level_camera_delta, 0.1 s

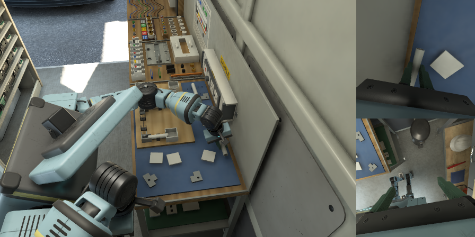R -123 670 266, 0 100 0, 14 0 -99, 110. L 208 945 742, 34 94 5, -93 34 -13, 19. Base. Camera 1009, 0 72 69, 100 -1 0

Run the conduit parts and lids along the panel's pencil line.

R500500500 L463477523499500503491 B500500500
